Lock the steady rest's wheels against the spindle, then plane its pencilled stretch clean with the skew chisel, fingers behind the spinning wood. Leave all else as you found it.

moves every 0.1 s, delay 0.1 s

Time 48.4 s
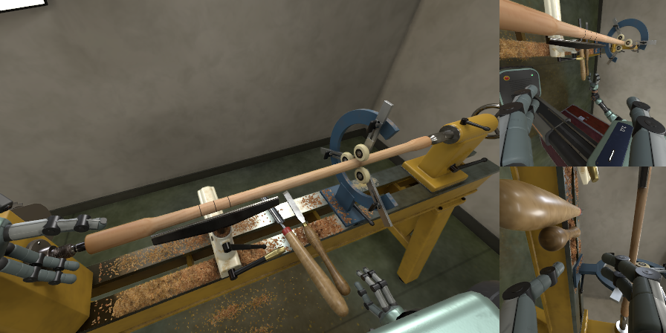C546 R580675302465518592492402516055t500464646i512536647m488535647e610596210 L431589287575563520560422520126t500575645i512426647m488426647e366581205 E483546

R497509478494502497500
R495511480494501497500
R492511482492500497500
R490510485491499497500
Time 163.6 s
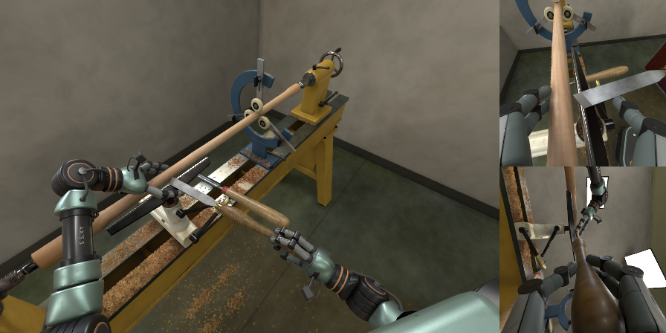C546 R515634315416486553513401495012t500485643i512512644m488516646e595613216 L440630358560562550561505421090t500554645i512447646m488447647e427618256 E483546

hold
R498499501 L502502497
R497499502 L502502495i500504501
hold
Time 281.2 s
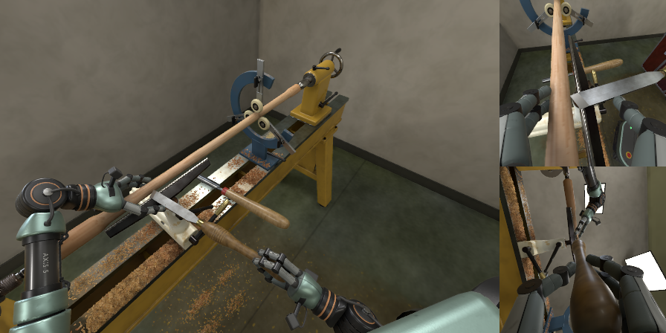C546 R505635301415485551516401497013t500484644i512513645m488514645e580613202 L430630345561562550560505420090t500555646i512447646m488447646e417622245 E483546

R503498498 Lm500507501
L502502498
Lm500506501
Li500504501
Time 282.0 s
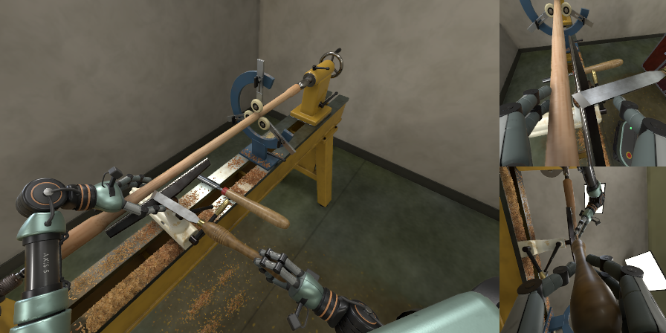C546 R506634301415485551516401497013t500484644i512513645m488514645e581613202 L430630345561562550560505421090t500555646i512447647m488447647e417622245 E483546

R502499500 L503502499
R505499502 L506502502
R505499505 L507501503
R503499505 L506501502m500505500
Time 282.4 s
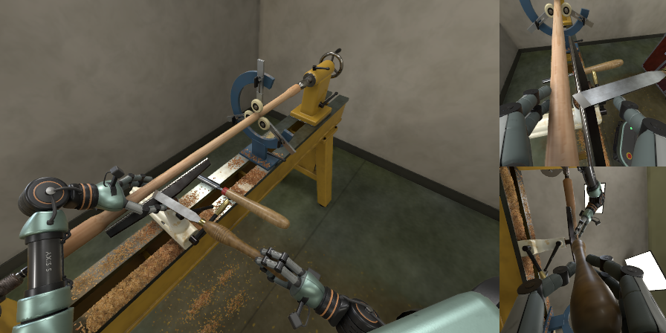C546 R507635302415485551516401497013t500484644i512513645m488514645e583613203 L432630346561562550560505421090t500555646i512447647m488447647e418622246 E483546

R500499503
Li500504500
R500499499500501500500 L502503498
hold
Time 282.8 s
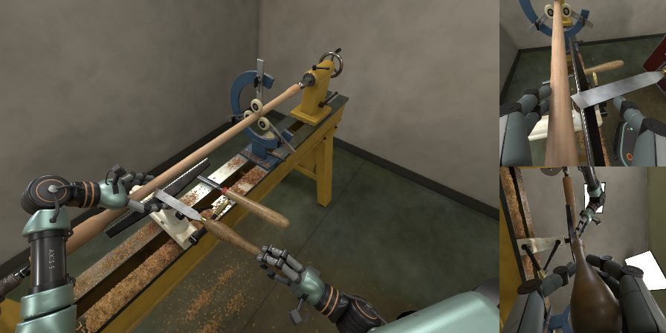C546 R507635303415485551516401497013t500484644i512513645m488514645e583613205 L432629347561562550560505421090t500555646i512447647m488446647e418622247 E483546

L502503499
R501499501500500501500
hold
L502503499m500507501
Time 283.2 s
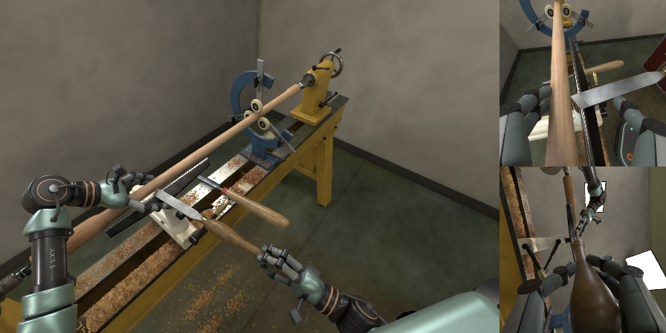C546 R507635304416485552516401498013t500484644i512512644m488514645e583613205 L432629347561562550560505421090t500555646i512448646m488446646e419622247 E483546

hold
R500499500 Li500502501
L503503498
Lm500507500
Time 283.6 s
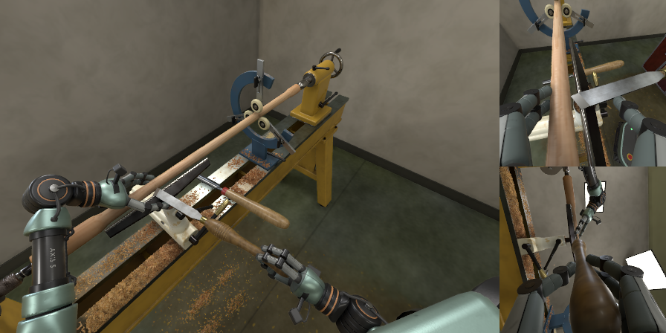C546 R507635304416485552516401498013t500484644i512512644m488514645e583613205 L432629347561562550561505421090t500555646i512447646m488447647e419622247 E483546

Rt500519492i500486494m500480490
R501499500 L502502499t500499500
hold
L503502498
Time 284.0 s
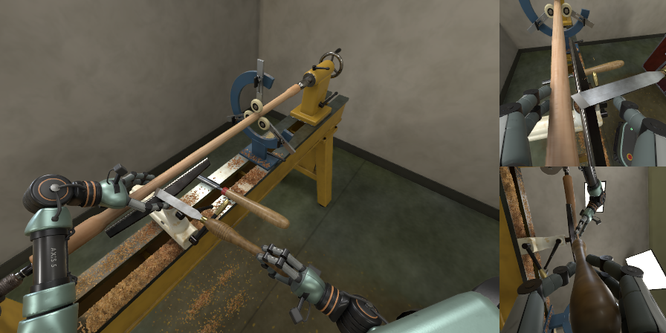C546 R507635304416485552516401498013t500484644i512512645m488514645e584613205 L432630348561562550560505421090t500555646i512447647m488447646e419622247 E483546

hold
hold
L502502498m500507501
R501499500
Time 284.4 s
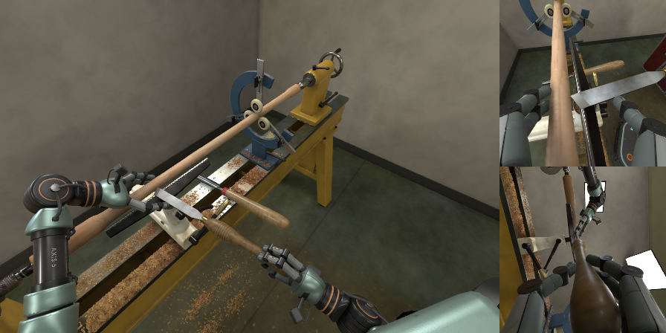C546 R507635304416485552516401498013t500484644i512512645m488514645e584613205 L432630347561562550560505421090t500554646i512447647m488447646e419622247 E483546

L503502499i500504501
Lm500507501
hold
R500498500
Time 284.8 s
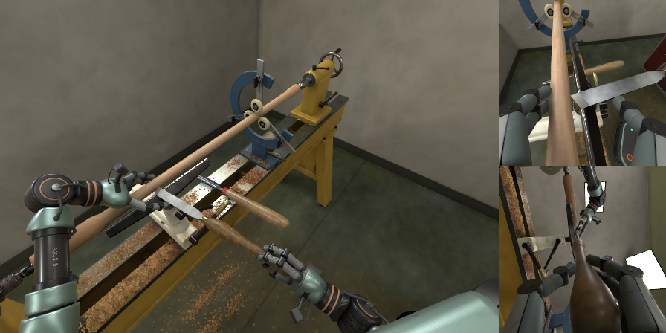C546 R507635304416485552516401498013t500484644i512512645m488514645e584613205 L433630348561562550560505420090t500554646i512447647m488447646e419622248 E483546

L502502498i500504500
R501499500
R501499500 L503502498
hold
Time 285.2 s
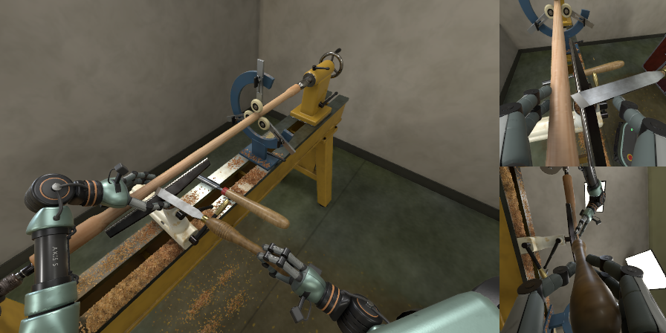C546 R508635304416485552516401498013t500484644i512512645m488514645e585613206 L433630348561562550560505421090t500554646i512447647m488447647e420622248 E483546

L503502498
hold
R501499500 Lm500508501
L502503498
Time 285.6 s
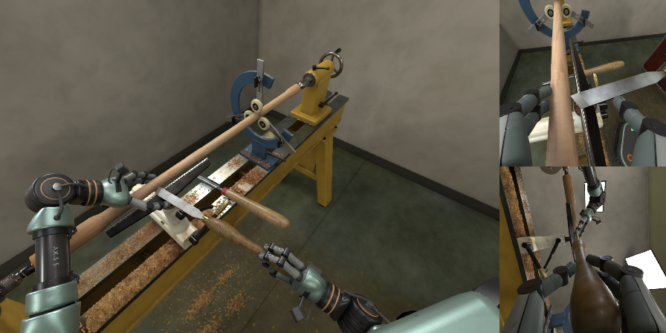C546 R508635304416485552516401498013t500484644i512512645m488514645e585613206 L433629348561562550560505421090t500554646i512448646m488446647e420622248 E483546

L503503499
hold
hold
R501499500 Li500502501
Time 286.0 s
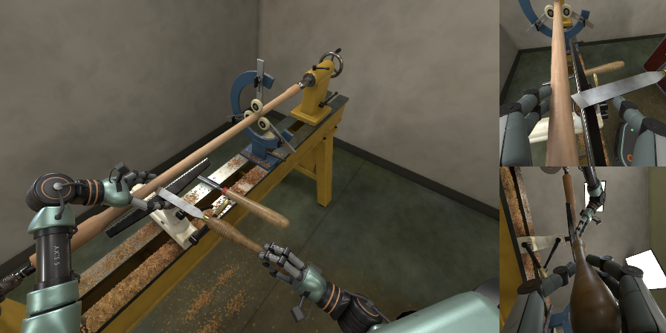C546 R508635305416485552516401498013t500484644i512512645m488514645e585613206 L433629348561562550560505421090t500554646i512448646m488447647e420622248 E483546

hold
hold
L503502499
hold
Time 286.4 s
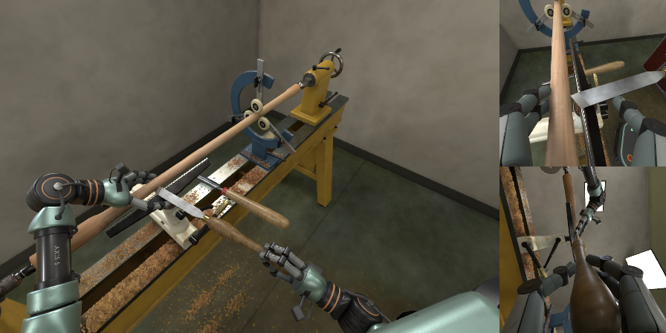C546 R508635305416485552516401498013t500484644i512512645m488514645e585613206 L433630348561562550560505421090t500554646i512446647m488447647e420621248 E483546

R501498500
Li500504500
R501499499 Lm500508500
R502499498 L502502498
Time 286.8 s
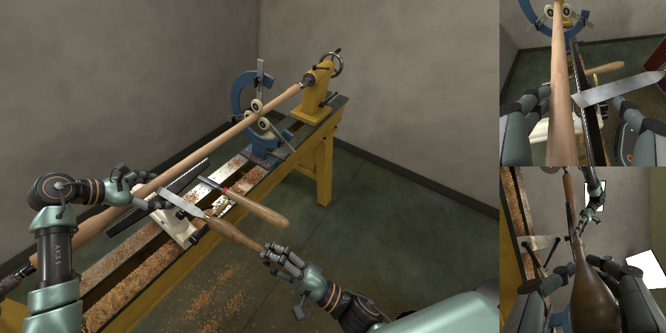C546 R508635305416485552516401498013t500484644i512512645m488514645e586613206 L434630349561562550560505420090t500554646i512446647m488447647e420621248 E483546

R503499498 L503502498
L503502498
hold
hold
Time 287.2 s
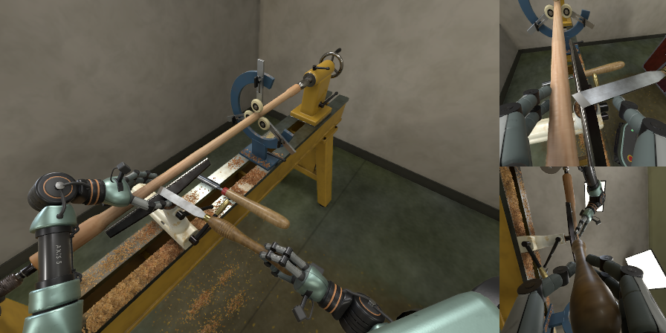C546 R509635305416485552516401498013t500484644i512512645m488514645e587613206 L434630349561562550560505421090t500554646i512447646m488447646e421621248 E483546

hold
hold
hold
R499499496 L500502495
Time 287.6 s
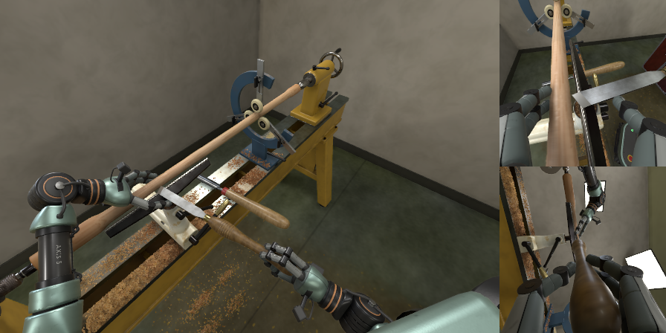C546 R509635305416485552516401498013t500484644i512512645m488514645e587613206 L434630349561562550560505421090t500554646i512447646m488447646e421621248 E483546

R497499494 L498502493
R496499493t500520491i500487494m500481490 L496502491
R496499494 L497502492i500503501
R497499497 L499502494m500508501
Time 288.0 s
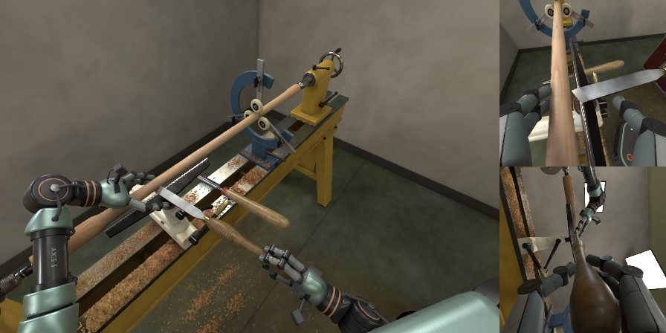C546 R508635303416485552516401498013t500484644i512513645m488515645e585613204 L432630347561562550561505421089t500554646i512447646m488447646e419622247 E483546

R498499501
R499499502
L503503499
R500499500
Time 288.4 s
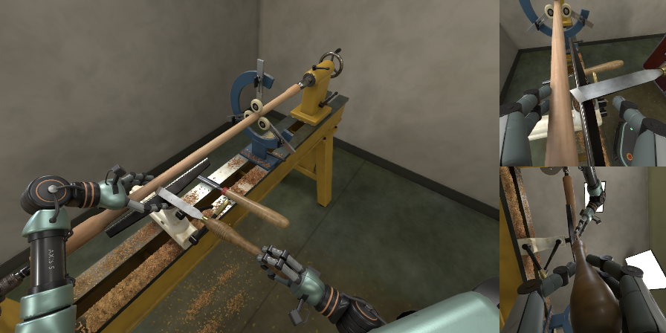C546 R507635303416485552516401498012t500484644i512513645m488515645e583613204 L432629347561562550560505421090t500554646i512447647m488447647e418622247 E483546

R500499500
L502502498
R501499500
R501499501
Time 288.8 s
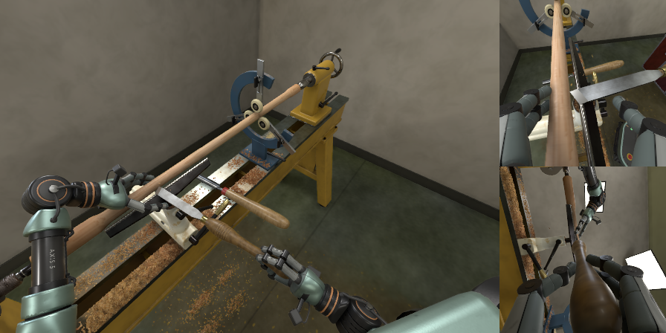C546 R507635303416485552516401498012t500484644i512513645m488515645e583613204 L432629347561562550561505421090t500554646i512447647m488447647e419622247 E483546

L503503499
Li500503500
hold
R501498500 L502502498
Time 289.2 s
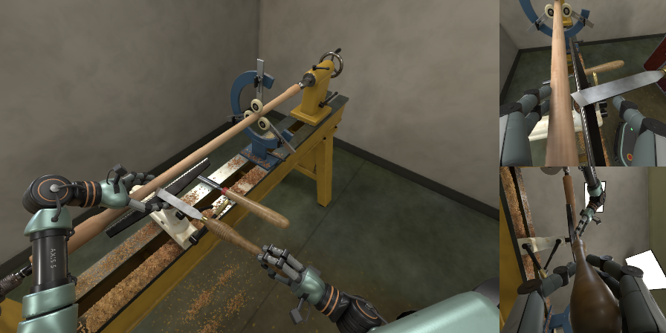C546 R507635304416485552516401498012t500484644i512513645m488515645e583613205 L432630347561562550561505421090t500554646i512447647m488447647e419622247 E483546

hold
R501499500 L503502499
hold
R501499500
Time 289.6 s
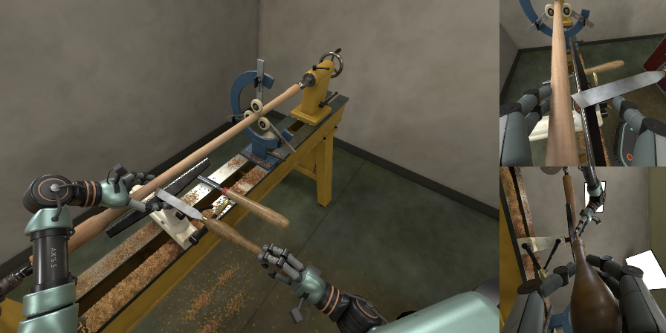C546 R507635304416485552516401498012t500484644i512513645m488515645e584613205 L432630347561562550561505421089t500554646i512447646m488447647e419622247 E483546

L503502498
R501499500
hold
L503502498
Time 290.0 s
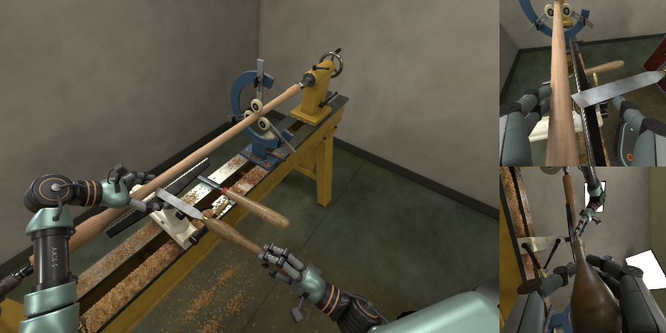C546 R507635304416485552516401498012t500484644i512513645m488515645e584613205 L433630348561562550561505421089t500554646i512447646m488447647e419622247 E483546

R501499499 Li500502501
hold
R501499500 L503502498
hold
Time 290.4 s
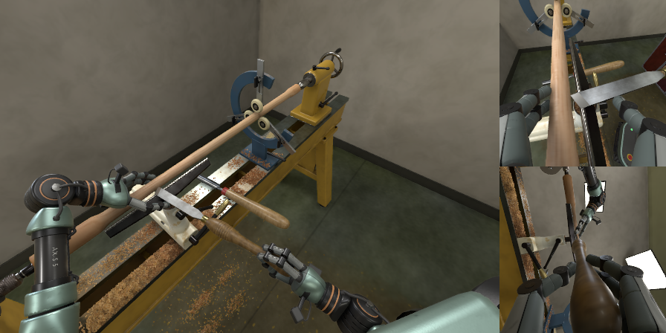C546 R508635304416485552516401498012t500484644i512513645m488515645e585613205 L433630348561562550561505421090t500554646i512446647m488447647e420622247 E483546

hold
R501499500 L503502499i500503500
hold
hold
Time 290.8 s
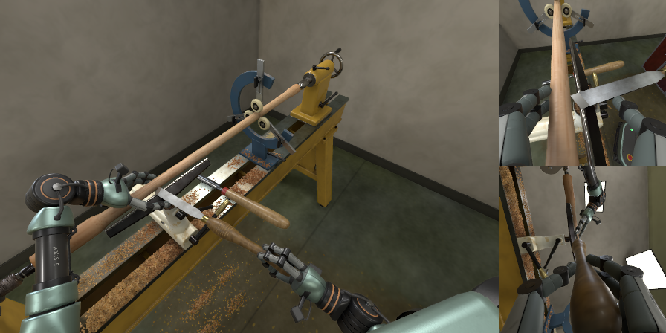C546 R508635304416485552516401498012t500484644i512513645m488515645e585613206 L433630348561562550560505421090t500554646i512447647m488447647e420622248 E483546

R501498499
R501498500
L503502498
R502499500
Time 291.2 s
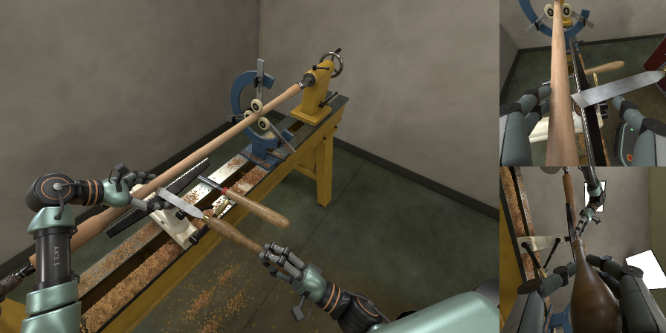C546 R508635305416485552516401498012t500484644i512513645m488515645e585613206 L433630348561562550561505421090t500554646i512447646m488447647e420622248 E483546

L503501499i500503501
hold
R501499499
R502499498 L503502498i500504500m500507500
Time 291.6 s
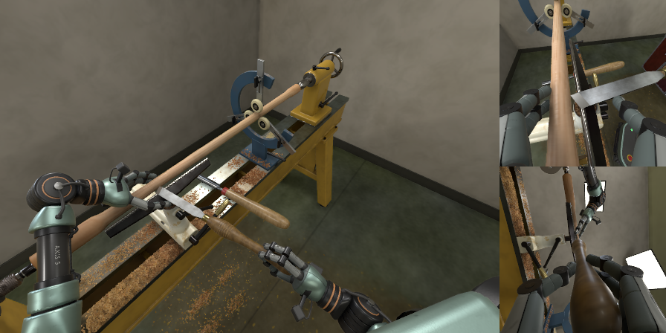C546 R508635305416485552516401498012t500484644i512513645m488515645e586613206 L434630348561562550560505421090t500554646i512446647m488447647e420621248 E483546

R503499498
R503499498
L502502498
hold
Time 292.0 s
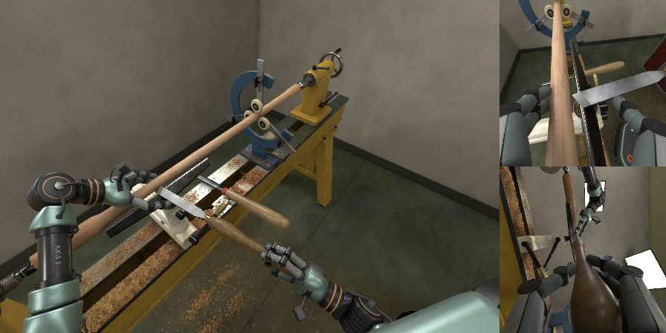C546 R509635305416485552516401498012t500484644i512513645m488515645e586613206 L434629349561562550560505421090t500554646i512447646m488447646e420621248 E483546

hold
Lm500508501
hold
Li500503501
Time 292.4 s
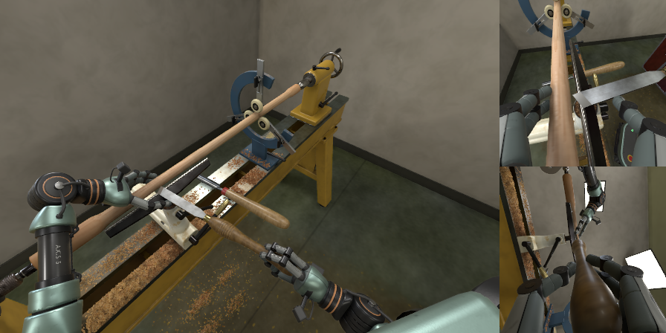C546 R509635305416485552516401498012t500484644i512513645m488515645e587613206 L434629349561562550560505421089t500554646i512447646m488447646e420621248 E483546

R501499500 L502502498
R503499502 L505502501
R505499505 L507502503
R503499505 L506502502
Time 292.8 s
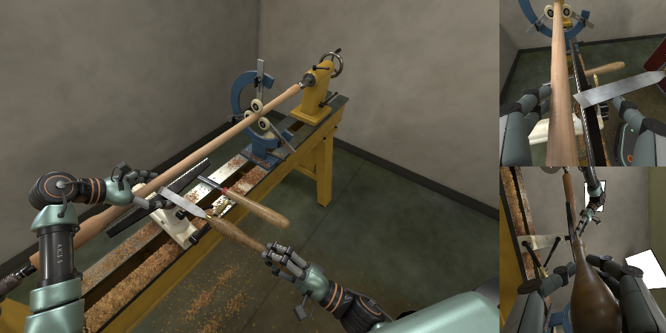C546 R510635306416485552516401498012t500484644i512513645m488515645e588613208 L435629350561562550560505421090t500554646i512447647m488447647e422621250 E483546

R500498504
hold
L502502498
R500499499
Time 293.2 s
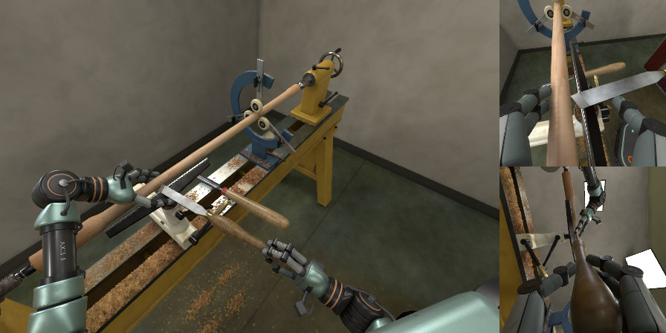C546 R510635307416485552516401498012t500484644i512513645m488515645e588614208 L435629350561562550560505421090t500554646i512447647m488447647e422621250 E483546

hold
R501499501m500481491
hold
L503503498
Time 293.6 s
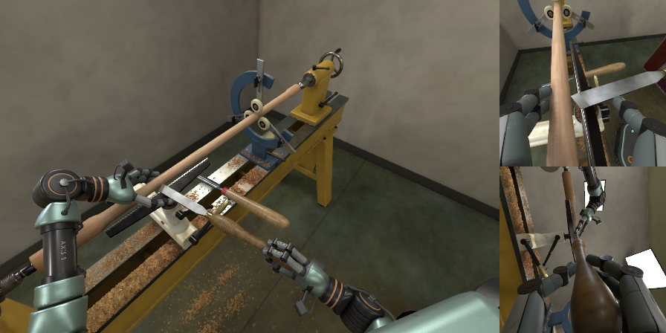C546 R510635307416485552516401498012t500484644i512513645m488515645e588614209 L435629351561562550560505420090t500554646i512447647m488447647e422621250 E483546

Li500502501m500509501
L502503498
R501499500 Li500503500
L502502499
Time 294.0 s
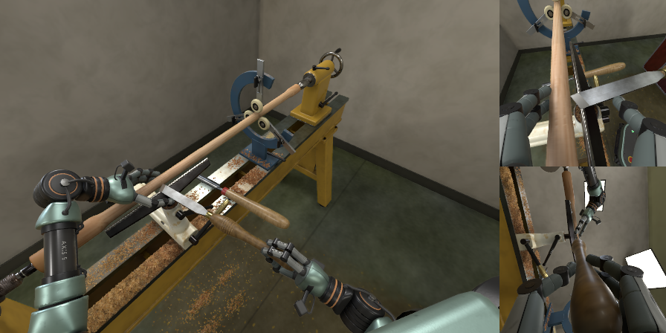C546 R510635307416485552516401498012t500484644i512513645m488515645e588614209 L435630351561562550560505421090t500554646i512446647m488447647e422621250 E483546

L503502499
hold
R501499500
hold
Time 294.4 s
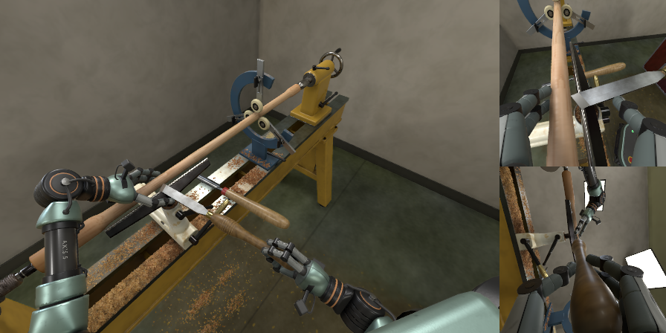C546 R510635307416485552516401498012t500484644i512513645m488515645e589614209 L435630351561562550560505421089t500554646i512447646m488447647e422621250 E483546

L503502498
Lm500508500
hold
R501499500
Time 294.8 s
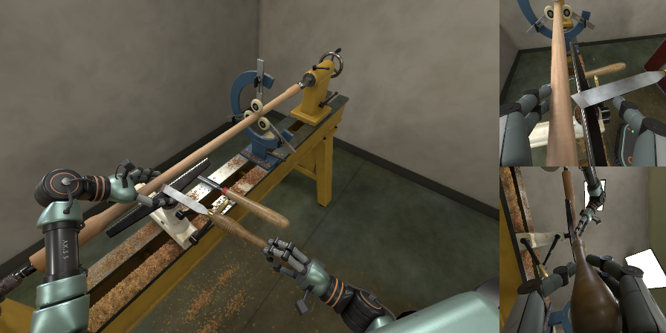C546 R511635308416485552516401498012t500484644i512513645m488515645e589614209 L436630351561562550561505421090t500554646i512447646m488447647e423621251 E483546

L502502498
hold
L503502498i500502501
hold
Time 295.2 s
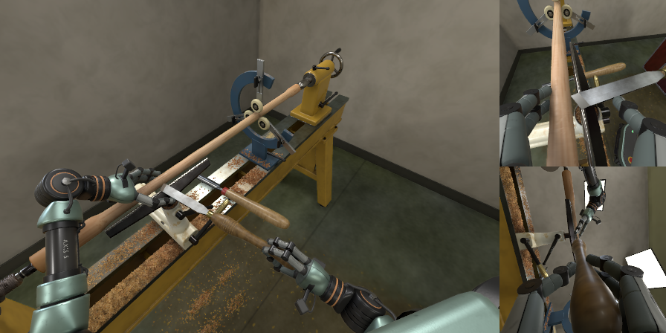C546 R511635308416485552516401498012t500484644i512513645m488515645e589614210 L436630351561562550560505421090t500554646i512447646m488447646e423621251 E483546

hold
R501499500 L502502498
hold
L503502498
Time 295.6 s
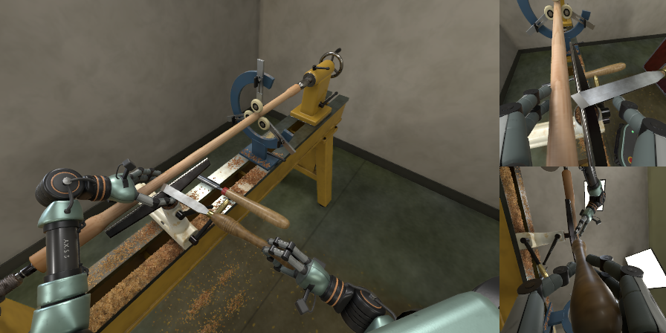C546 R511635308416485552516401498012t500484644i512513645m488515645e589614210 L436630351561562550560505420090t500554646i512446647m488447646e423621251 E483546

Li500503500
hold
R501499500 L502502498
Li500503500m500509501
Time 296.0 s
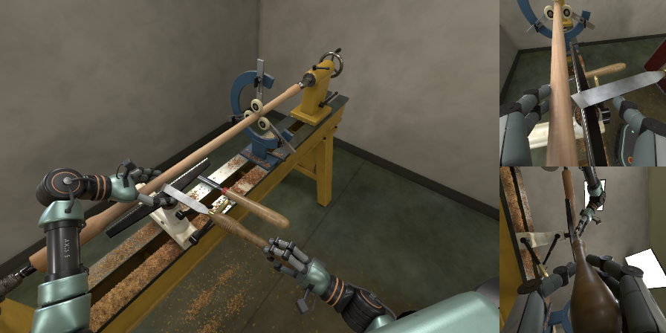C546 R511635308416485552516401498012t500484644i512513645m488515645e589614210 L436630352561562550560505421090t500554646i512447647m488447646e423621251 E483546

L503502499
hold
R501498499
R501498500 Li500503501
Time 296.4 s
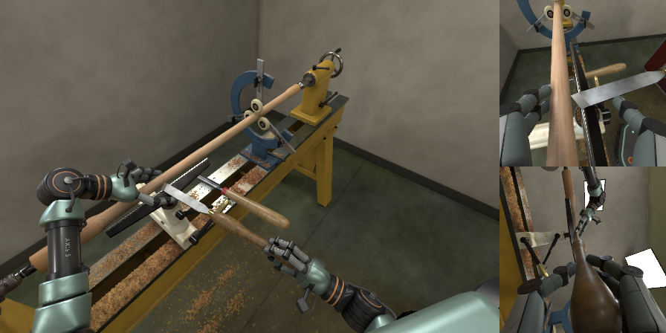C546 R511635308416485552516401498012t500484644i512513645m488515645e590614210 L436630352561562550560505421089t500554646i512447646m488447646e423621251 E483546

Lm500508501
L503502498
R501499499t500521491m500481492
hold
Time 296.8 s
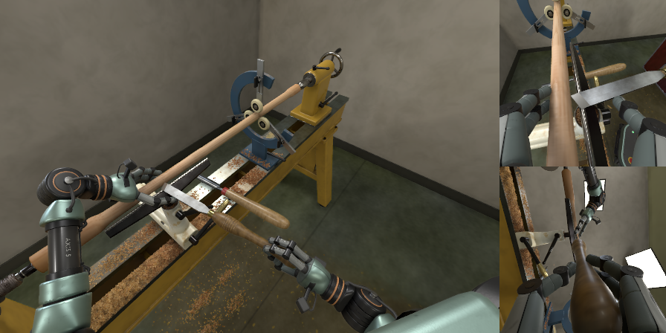C546 R511634309416485552516401498012t500484644i512513645m488515645e590614210 L437630352561562550560505421090t500554646i512447647m488447647e423621251 E483546

hold
L503502498
R501499499
R503499499 L503501498
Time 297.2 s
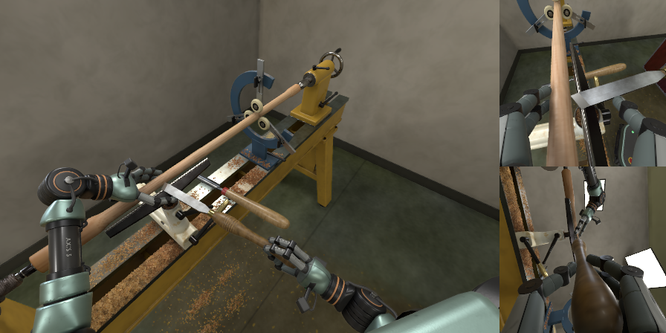C546 R512635309416485552516401498012t500485644i512513645m488515645e590614210 L437630352561562550560505421090t500554646i512447647m488447647e423621251 E483546

R503499498
R503499498 L503502498i500504500
hold
L502502498
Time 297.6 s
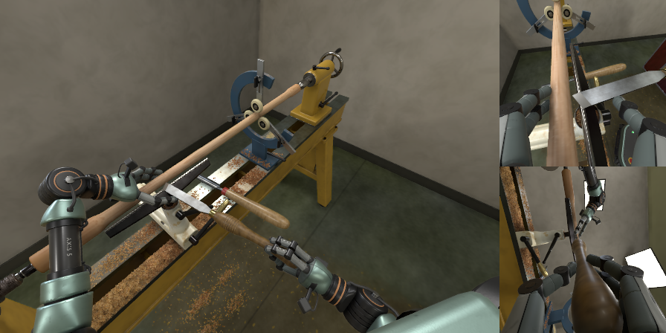C546 R512635308416485552516401498012t500485644i512513645m488515645e591613211 L437630352561562550560505421090t500554646i512447647m488447647e424621252 E483546

hold
hold
hold
R500499499
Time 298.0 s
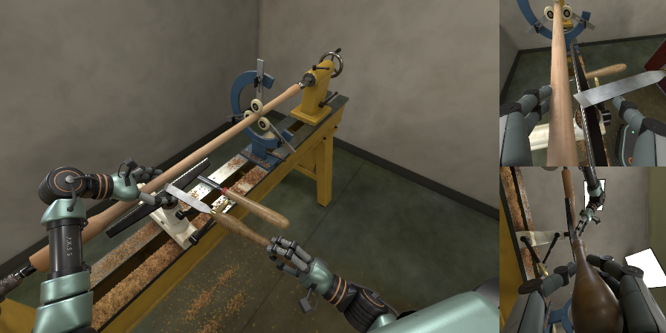C546 R512635308416485552516401498012t500485644i512513645m488515645e592613211 L437629352561562550560505420089t500554646i512448646m488447647e424620252 E483546

Li500502501
hold
hold
hold
